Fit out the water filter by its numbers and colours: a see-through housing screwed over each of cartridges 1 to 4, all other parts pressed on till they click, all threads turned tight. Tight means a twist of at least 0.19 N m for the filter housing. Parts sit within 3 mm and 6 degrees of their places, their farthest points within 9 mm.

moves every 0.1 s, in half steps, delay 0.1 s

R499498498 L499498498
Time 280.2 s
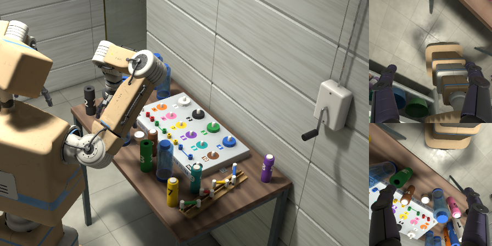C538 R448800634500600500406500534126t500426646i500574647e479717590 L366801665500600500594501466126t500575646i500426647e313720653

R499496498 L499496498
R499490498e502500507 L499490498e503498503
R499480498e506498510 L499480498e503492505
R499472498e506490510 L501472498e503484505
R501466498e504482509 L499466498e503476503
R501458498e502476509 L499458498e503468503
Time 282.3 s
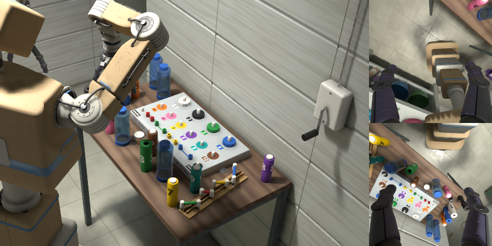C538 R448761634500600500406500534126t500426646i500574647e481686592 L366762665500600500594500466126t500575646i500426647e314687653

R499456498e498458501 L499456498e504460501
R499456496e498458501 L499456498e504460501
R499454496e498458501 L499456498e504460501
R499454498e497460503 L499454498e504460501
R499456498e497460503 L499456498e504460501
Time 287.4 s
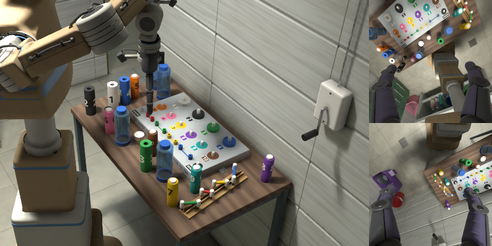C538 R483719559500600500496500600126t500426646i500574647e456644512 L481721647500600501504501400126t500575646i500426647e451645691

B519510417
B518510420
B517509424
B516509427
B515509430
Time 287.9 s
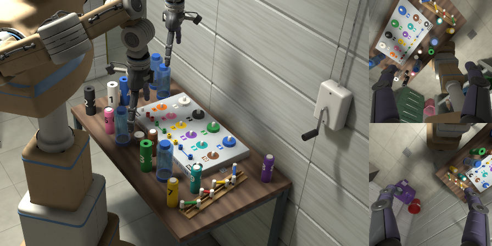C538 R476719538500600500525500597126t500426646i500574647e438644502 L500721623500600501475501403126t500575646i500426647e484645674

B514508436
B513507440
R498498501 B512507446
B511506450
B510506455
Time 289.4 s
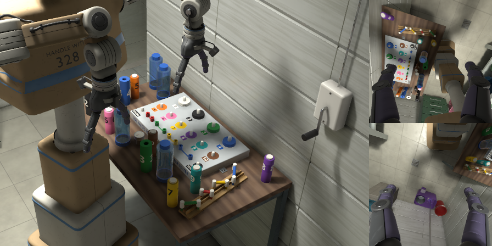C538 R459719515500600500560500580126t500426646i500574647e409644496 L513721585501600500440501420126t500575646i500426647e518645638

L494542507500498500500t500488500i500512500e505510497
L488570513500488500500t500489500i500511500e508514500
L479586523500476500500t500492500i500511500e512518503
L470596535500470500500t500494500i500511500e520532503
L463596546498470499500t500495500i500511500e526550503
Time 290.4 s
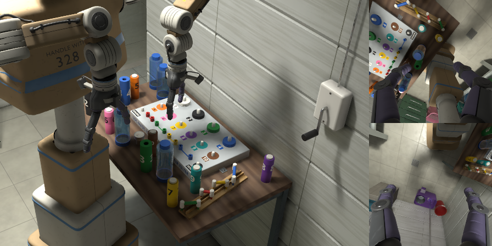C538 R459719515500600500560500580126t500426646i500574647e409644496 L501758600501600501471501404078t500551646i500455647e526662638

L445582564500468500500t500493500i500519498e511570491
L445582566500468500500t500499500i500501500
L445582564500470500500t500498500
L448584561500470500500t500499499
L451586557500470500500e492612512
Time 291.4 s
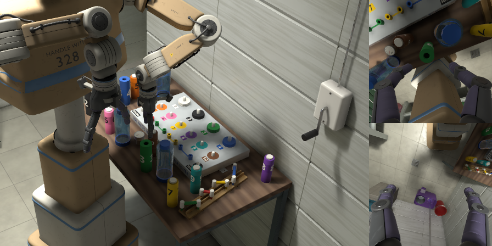C538 R459719515500600500560500580126t500426646i500574647e409644496 L477805629500600501526501403069t500543646i500457647e524712643

L494540509498480499500
L498520501
L498504499500496500500
hold
hold
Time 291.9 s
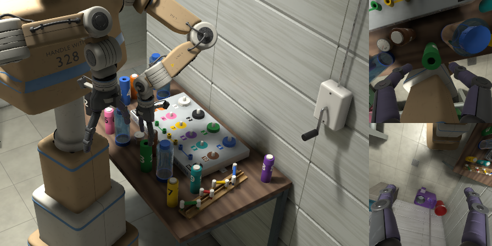C538 R459719515500600500560500580126t500426646i500574647e409644496 L476815631500600500539500408069t500543646i500457647e521719650

hold
L498498501
hold
L496496501
hold
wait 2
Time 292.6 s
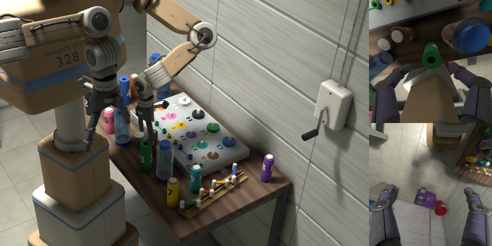C538 R459719515500600500560500580126t500426646i500574647e409644496 L475814631500600500539500408069t500543646i500457647e521719650

L498524501t500488501i500512500
L498550499e485528523
L498558499t500488500i500512499e481536532
L499550502t500496499i500505499
L498532501t500487497i500518496
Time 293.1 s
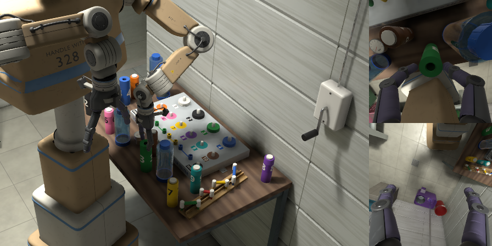C538 R459719515500600500560500580126t500426646i500574647e409644496 L475824630500600501539501408044t500530646i500469647e519724653

L498512499t500478493i500531489
Lt500473490i500538484
L498500501
Li500536485
L498496501t500477492i500533487
L499480502t500478492i500531488
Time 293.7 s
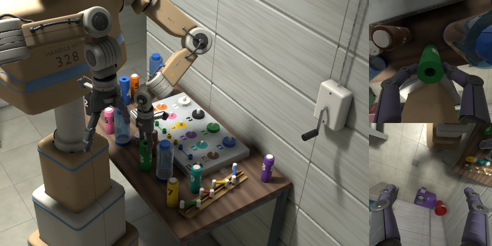C538 R459719515500600500560500580126t500426646i500574647e409644496 L475827630500600500539500408037t500527645i500473646e517726655

L503460505500498500500t500479493i500530489
L511434511500490500500
L523418521500480500500t500480493i500529489
L544414537500474500500i500529490
L561424552501474498500
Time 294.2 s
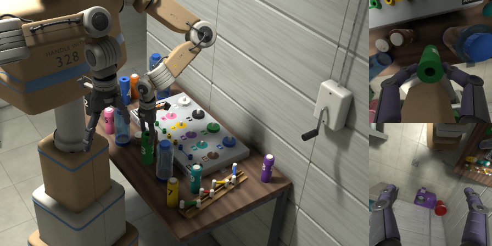C538 R459719515500600500560500580126t500426646i500574647e409644496 L478815633500600500545500411038t500527645i500473646e521720658

L573444566501474498500
L582460572500474500500
L584476573500474500500
L588486574500474500500t500481494i500528490
L585496575500474500500
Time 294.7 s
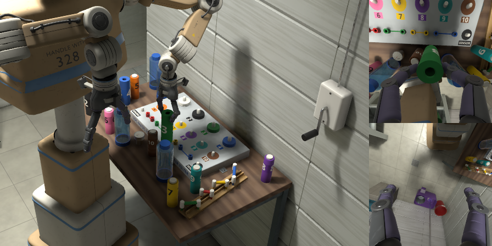C538 R459719516500600500560500580126t500426646i500574647e409644496 L497802648500600500565500424038t500527645i500472646e524702687

L589498576501474498500
L589500576501474498500
L589502576501474498500
L588502574501474498500
L586502573501474498500
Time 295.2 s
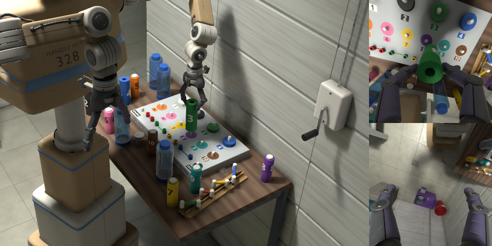C538 R459719516500600500560500580126t500426646i500574647e409644496 L520803668500600500580500441038t500527645i500472646e515693706

L577504567500472500500
L565506559500474500500
L547506542501478498500e509502490
L530504527501484498500e512500487
L513500512501490498500e509502490
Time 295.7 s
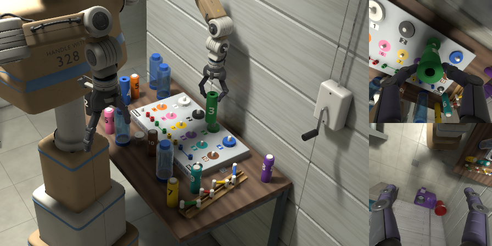C538 R459719516500600500560500580126t500426646i500574647e409644496 L539805683499600500592500460038t500527645i500472646e514692708

L501498502
hold
hold
hold
hold
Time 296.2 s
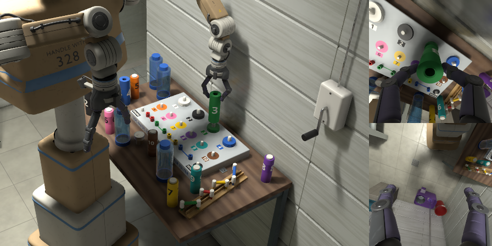C538 R459719516500600500560500580126t500426646i500574647e409644496 L542806685500600500593500464038t500527645i500472646e514692707

hold
L497496497
hold
hold
hold
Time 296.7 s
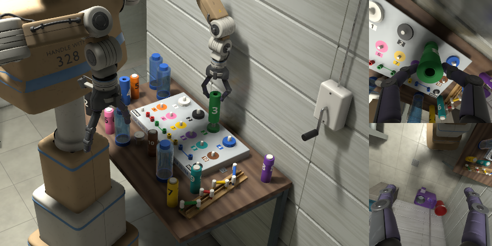C538 R459719516500600500560500580126t500426646i500574647e409644496 L542806685500600500593500464038t500527645i500472646e514692707

L496506499
L498518499
L498526499
L498528499
L498522501
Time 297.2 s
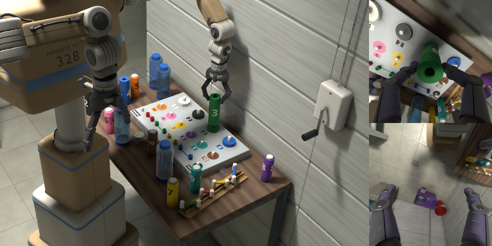C538 R459719516500600500560500580126t500426646i500574647e409644496 L542809684500600500593500464038t500527645i500472646e516694705

L496516499
L496506499
L496500499
hold
hold
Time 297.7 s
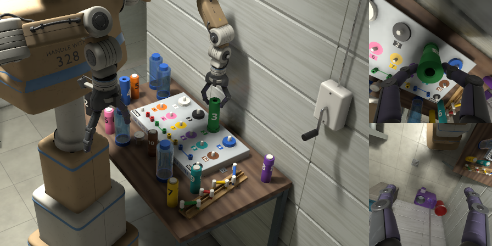C538 R459719516500600500560500580126t500426646i500574647e409644496 L542814684500600500593500464038t500527645i500472646e517696703

Lt500486496i500521494
L496494501t500495499i500508499
L496476501t500501500i500499500
L492456500500502500500t500503500i500497500
L477434500500510500500t500505500i500496500
L458424503500520500500t500514500i500487500
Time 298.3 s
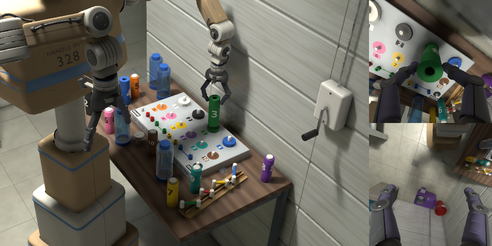C538 R459719516500600500560500580126t500426646i500574647e409644496 L541808685500600500593500463043t500530646i500470646e515694705

L428440505500526500500t500512500i500489500
L405470507502526501500t500508500
L395502507501526502500
L395522505499526502500
L394534500499528502500
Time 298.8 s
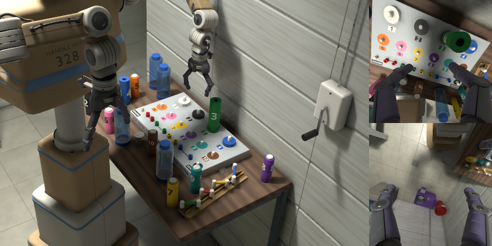C538 R459719516500600500560500580126t500426646i500574647e409644496 L520800686500600501583500444067t500543646i500459646e505687717

L396534494500526500500
L396536484500526500500
L397536476498526499500
L399536468498526499500e522552471
L400536463500528500500e517568467
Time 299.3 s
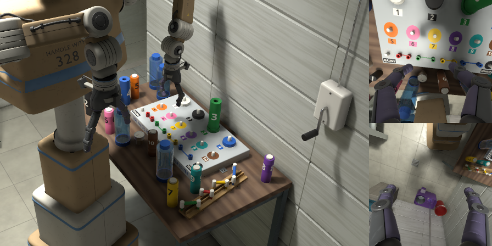C538 R459719516500600500560500580126t500426646i500574647e409644496 L495810683500600500567500426067t500543646i500459646e507691714

L406540458500526500500e510582463
L409544453498526499500
L418556457498526499500
L426568461500526500500
L447572473500526500500
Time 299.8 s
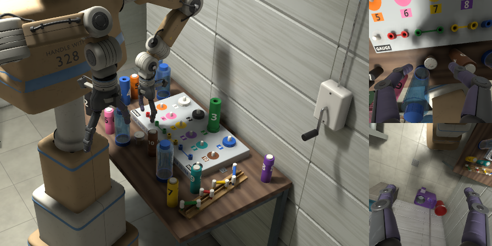C538 R459719516500600500560500580126t500426646i500574647e409644496 L472823672500600500548500412067t500543646i500459646e509713704

L465570482500526500500
L482554491500522500500
L490538497500518500500
L498518499
hold
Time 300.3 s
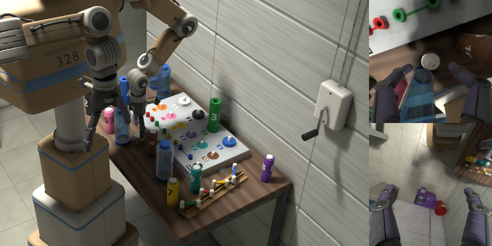C538 R459719516500600500560500580126t500426646i500574647e410644496 L466838669500600500530500405067t500543646i500459646e505729693

hold
L498496501
L498498501t500494500i500506500
L498510501t500488500i500512500
L498524499t500488500i500512500
L498526499t500488500i500512500
L496522499t500497500i500505500
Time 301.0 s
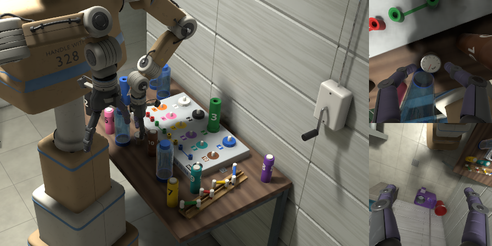C538 R459719516500600500560500580126t500426646i500574647e410644496 L466841669500600500530500405048t500532646i500468646e504731692

L498514501t500489497i500517495
Lt500480493i500529489
L498500499t500474489i500537483
Lt500475490i500536484
Lt500474490i500537483
hold
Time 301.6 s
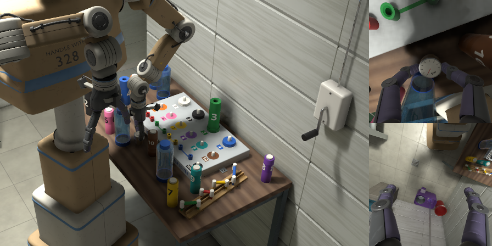C538 R459719516500600500560500580126t500426646i500574647e410644496 L466844669500600500530500405035t500526645i500474645e503733690

hold
L498496501
L498484501
L498466506500498500500
L498446516500484500500
L499434533500470500500
L497436555500462500500
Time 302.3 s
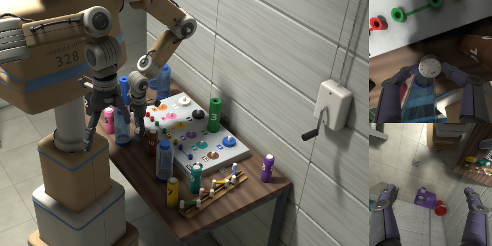C538 R459719516500600500560500580126t500426646i500574647e410644496 L466838670500600500534500406035t500526645i500474645e504729694

L497448574500460500500e484442572
L497464588501460498500
L499476595499460498500
L499486595498460499500
L499490595500462500500
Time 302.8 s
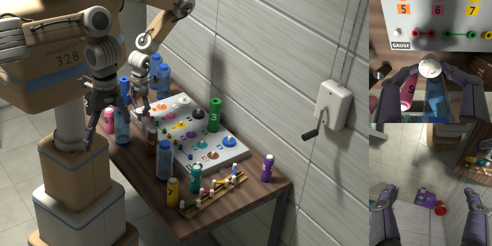C538 R459719516500600500560500580126t500426646i500574647e410644496 L466827689500600500565500424035t500526645i500474645e501715709

L499494589501460498500
L498496576501462498500
L497502555500466500500
L497504534500474500500
L498502516500486500500
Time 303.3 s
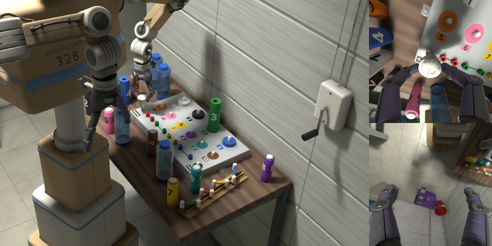C538 R459719516500600500560500580126t500426646i500574647e410644496 L466827710500600500586500449035t500526645i500474645e498710715

hold
L498498499
hold
hold
hold
L497508497t500464483i500550470
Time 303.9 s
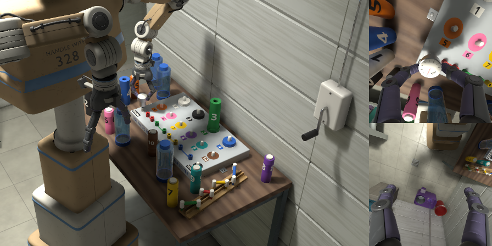C538 R459719516500600500560500580126t500426646i500574647e410644496 L466827712500600500589500455035t500526645i500474645e498710715

L497520497t500460479i500554464
L497528497t500460478i500555463
L496528499i500555462
L498528499
L498526499
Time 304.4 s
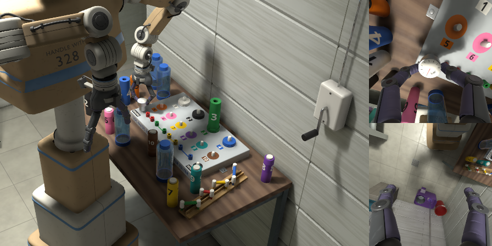C538 R459719516500600500560500580126t500426646i500574647e410644496 L466834711500600500589500455034t500525645i500474645e497715713

L498524499
L496526499
L496526501
L496522501i500554465
L498506499
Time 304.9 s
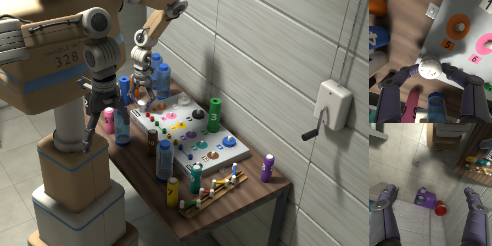C538 R458720515500600500560500580126t500426646i500574647e410644496 L466836712500600500589500455034t500526644i500475643e496718712

L498490499
L498490499500498500500
hold
L498490499
hold
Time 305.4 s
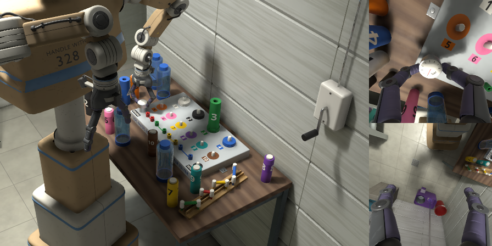C538 R459719516500600500560500580126t500426646i500574647e410644496 L466835712500600500589500455034t500526644i500475644e496717713

L498492499t500468486i500544477
L498494499t500488497i500517495
L498498499t500501500i500499500
L498496499t500503500i500497500
L498492501t500504500i500496500
L493480504t500515500i500485501
L486464513t500514501i500484501
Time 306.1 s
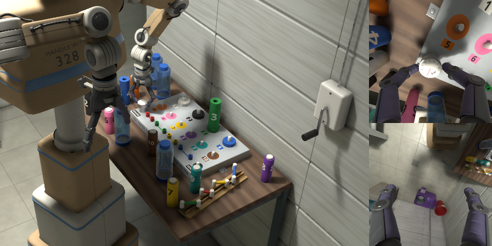C538 R459719516500600500560500580126t500426646i500574647e410644496 L466835712500600500590500455042t500530645i500471645e496717713

L474446528500498500500t500509501i500489501
L462436541500496500500
L452434555498496499500
L445436564498494499500
L444442568501494498500e470482525
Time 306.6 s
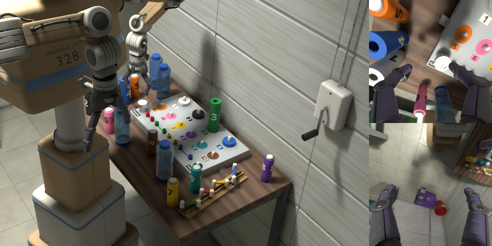C538 R459719516500600500560500580126t500426646i500574647e410644496 L459822720500600500590501457069t500543646i500457646e495709718

L442452567501494498500
L446476562500494500500
L455502552498494499500
L470518533500496500500
L484522514500496500500
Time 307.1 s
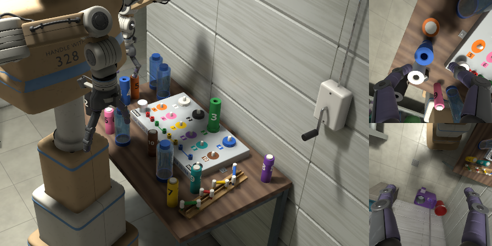C538 R459719516500600500560500580126t500426646i500574647e410644496 L447814736500600500593500463069t500543646i500457646e486710722

L495516503
hold
L498500499
hold
L498502499t500494500i500506500
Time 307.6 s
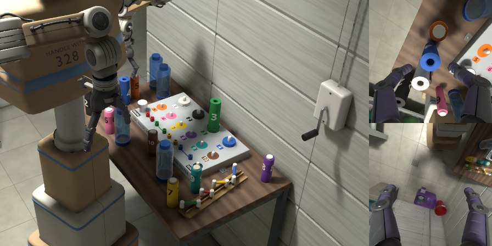C538 R459719516500600500560500580126t500426646i500574647e410644496 L445817738500600500593500464069t500543646i500457646e483713722

L498518501t500488500i500512500
L498536501t500488500i500512500
L496544501t500493500i500507500
L498538499t500493498i500511498
L496524499t500497500i500504500
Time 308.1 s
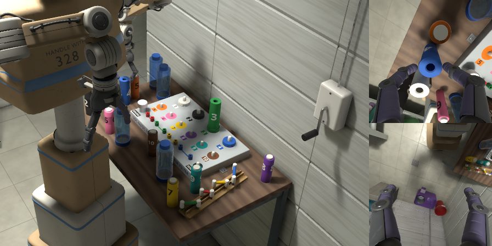C538 R459719516500600500560500580126t500426646i500574647e410644496 L445824738500600499593500464046t500531646i500468646e480717721

L496510499t500492498i500511498
Lt500482495i500524492
Lt500473490i500537484
hold
L498496499i500536485
L499480498t500477492i500533487
